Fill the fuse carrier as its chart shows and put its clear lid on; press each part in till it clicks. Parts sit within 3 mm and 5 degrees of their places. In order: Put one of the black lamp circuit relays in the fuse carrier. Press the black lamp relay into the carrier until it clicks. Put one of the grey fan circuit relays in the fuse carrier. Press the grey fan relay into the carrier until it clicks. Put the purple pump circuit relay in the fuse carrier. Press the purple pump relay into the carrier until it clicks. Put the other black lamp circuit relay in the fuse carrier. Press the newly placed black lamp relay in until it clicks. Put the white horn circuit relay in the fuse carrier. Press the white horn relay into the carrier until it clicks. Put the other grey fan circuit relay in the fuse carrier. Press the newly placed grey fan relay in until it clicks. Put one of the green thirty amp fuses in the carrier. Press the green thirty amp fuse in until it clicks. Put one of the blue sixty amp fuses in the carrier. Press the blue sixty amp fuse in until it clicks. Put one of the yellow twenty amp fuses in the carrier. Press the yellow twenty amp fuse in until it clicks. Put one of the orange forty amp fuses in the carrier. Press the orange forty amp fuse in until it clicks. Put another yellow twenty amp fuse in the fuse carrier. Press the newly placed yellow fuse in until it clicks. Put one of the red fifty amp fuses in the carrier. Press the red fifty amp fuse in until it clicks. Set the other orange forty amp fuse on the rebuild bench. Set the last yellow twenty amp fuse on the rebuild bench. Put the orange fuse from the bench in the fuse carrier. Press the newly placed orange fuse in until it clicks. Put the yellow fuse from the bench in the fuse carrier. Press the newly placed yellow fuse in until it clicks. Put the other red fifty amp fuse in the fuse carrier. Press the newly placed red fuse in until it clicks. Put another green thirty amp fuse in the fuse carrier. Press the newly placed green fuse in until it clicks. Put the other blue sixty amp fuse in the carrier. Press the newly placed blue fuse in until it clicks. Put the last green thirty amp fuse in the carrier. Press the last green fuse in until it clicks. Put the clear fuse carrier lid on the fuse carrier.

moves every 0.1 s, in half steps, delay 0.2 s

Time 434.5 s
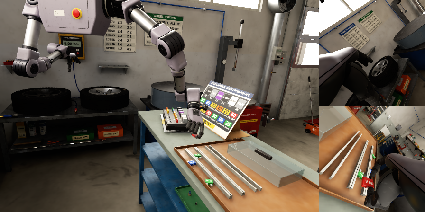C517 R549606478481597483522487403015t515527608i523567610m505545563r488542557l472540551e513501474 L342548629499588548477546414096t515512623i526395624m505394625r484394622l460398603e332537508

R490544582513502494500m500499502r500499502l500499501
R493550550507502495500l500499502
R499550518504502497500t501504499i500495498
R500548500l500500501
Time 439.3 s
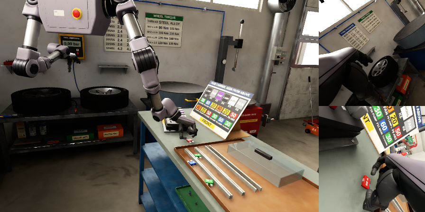C517 R549622501524590463593490536023t516521609i523573609m505544574r489540566l473537560e487517467 L341548629499588548477546414096t515512623i526395624m505394625r484394622l460398603e332537508

R500516502t500499500l500501500
R500512500i500501501m500500501r500500501l500500501
hold
hold
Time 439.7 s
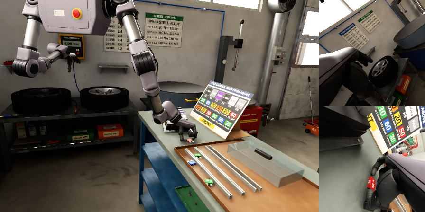C517 R550625502524590464593490536021t515522607i523571609m505543574r489540566l473538559e486520470 L342548629499588548477546414096t515512623i526395624m505394625r484394622l460398603e332537508

Rt501501502i500499501
Rt501504501i500496500
hold
Rt501504501i499495500
Ri499496501
Ri499496501
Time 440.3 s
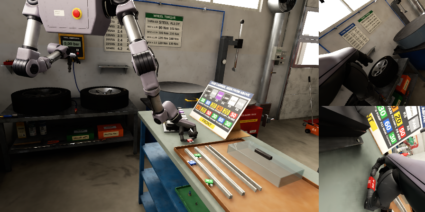C517 R550625502524590464593490536018t514523607i523569609m505544575r489540566l473538560e486520470 L342548629499588548477546414096t515512623i526395624m505394625r484394622l460398603e332537508

Ri500498501
Rt502500500i500499500m500500499r500500499l500500499
R498506498t502503499i500497498m500500497r500500497l500500497
Rt502505499i500495498
Rm500500497r500500497l500500497
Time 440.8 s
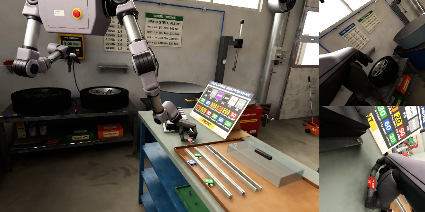C517 R550625502524590464593490536015t514525608i523565609m505544574r489540566l473538560e486520470 L342548629499588548477546414096t515512623i526395624m505394625r484394622l460398603e332537508

R500500500t502505500i500494499m500500497r500500497l500500498
R498494500m500500497l500500498
R498482500t502505499i500493498m500500497r500500497l500500498
R500470500t501505499m500500497r500500497l500500498
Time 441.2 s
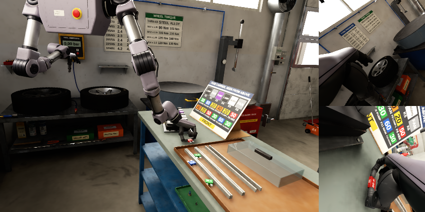C517 R550625502524590464593490536014t514526607i523565609m505544570r489540562l473538556e486520470 L342548629499588548477546414096t515512623i526395624m505394625r484394622l460398603e332537508

R502460500t501503499i500496499m500500497l500501498
R502454500t500502499i500497499m500500497r500501499
R500468498m500500499r500502500l500501499
Rt500503499l500501500
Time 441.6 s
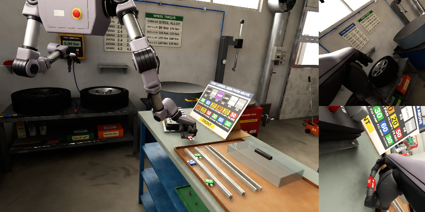C517 R550620502524590464593490536014t515526608i522565609m505544567r489540559l473538554e488516467 L342548629499588548477546414096t515512623i526395624m505394625r484394622l460398603e332537508

R500500500m500500501
hold
R500500502i500495498m500500501r500500501l500500501
R497496505492494499500t501506498i499493497
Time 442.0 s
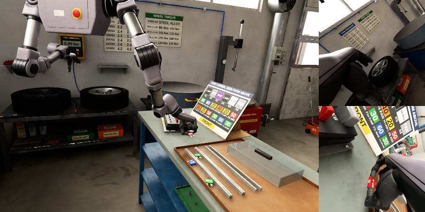C517 R550616502524590464593490536014t515526608i523565610m505544566r488542559l473539553e489513464 L341548629499588548477546414096t515512623i526395624m505394625r484394622l460398603e332537508

R494490511482486499500t501509497i499491496m500501499r500500499l500500499
R490486516474480500500m500501498r500501498l500501498
R490484518470478500500i499490496m500500497
R488484518468478501500t502509497m500500498r500501498l500501498
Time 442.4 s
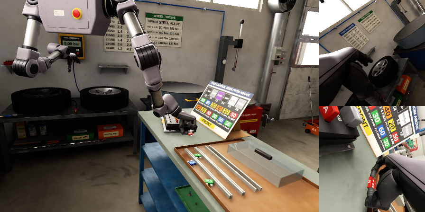C517 R549615503526588460591492541014t514526608i522564610m505544566r488542559l473539554e489513464 L342548629499588548477546414096t515512623i526395624m505394625r484394622l460398603e332537508

R489482520467478499500
R489482520468478501500
R488484518468480503500
R488484518468480503500
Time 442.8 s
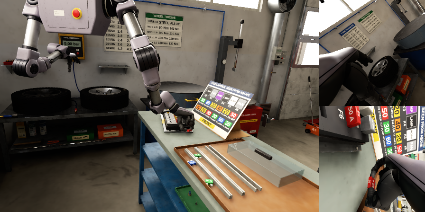C517 R547611506534577446583502555014t514526608i522564610m505545563r488543556l472540551e488515465 L342548629499588548477546414096t515512623i526395624m505394625r484394622l460398603e332537508

R488484516468480503500
R490482518468478503500
R490482518466480503500
R488482518466480503500
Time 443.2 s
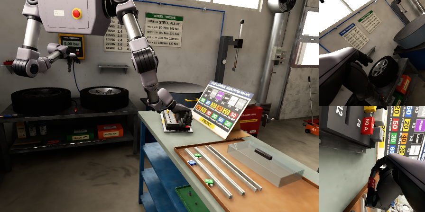C517 R545607509541564436574517565014t514526608i522564610m505545563r488543556l472540551e486517467 L341548629499588548477546414096t515512623i526395624m505394625r484394622l460398603e332537508

R488482518466480505500
R488482518468480505500
R490482518468480505500
R488482518466480505500
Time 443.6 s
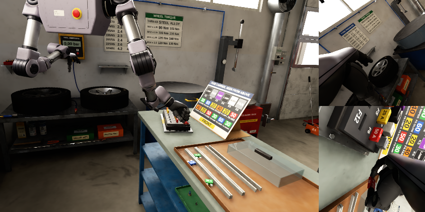C517 R543603512550549429564535569014t514526608i522564610m505545563r488543556l472540551e484520469 L341548629499588548477546414096t515512623i526395624m505394625r484394622l460398603e332537508

R490482518466480505500
R489482520469482507500
R489484520469482507500
R490484518467482507500
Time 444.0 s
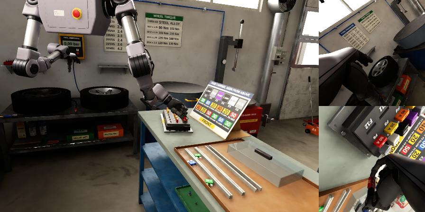C517 R542598516559534427552553567014t514526608i522564610m505545563r488543556l472540551e481523472 L342548629499588548477546414096t515512623i526395624m505394625r484394622l460398603e332537508

R491484520467480507500
R489482522467480509500
R489484520467482509500
R491486520467482509500
